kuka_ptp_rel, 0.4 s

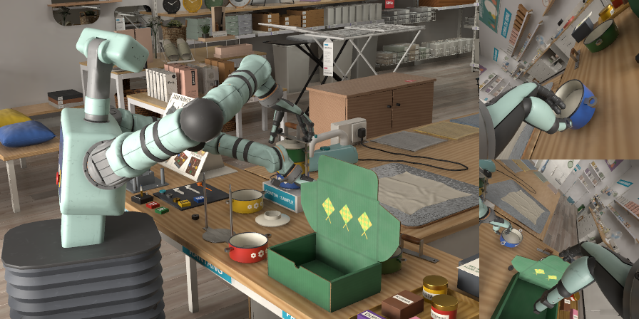R joints 120 80 -83 109 -119 91 -150, 519 -222 364, 0 0 -100, 100 0 0, 81, tips 13 -10 103, 18 89 104, 3 90 105. L joints 79 27 -68 60 62 -45 44, 688 5 65, 18 -10 -98, -86 47 -21, 19, tips 13 -24 105, 18 -55 106, 4 -55 105. Torso joints 221. Base. Camera -42 -1782 812, 25 92 -29, 96 -27 -4

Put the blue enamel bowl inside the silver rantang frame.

R: PTP_REL {A1 0.05, A2 0.03, A3 0.01, A4 0.01, A5 0.01, A6 0.04, A7 -0.03}
L: PTP_REL {A1 -1.74, A2 -2.53, A3 -2.65, A4 -5.06, A5 -1.47, A6 6.07, A7 -2.74}
L: GRIP(19.0)
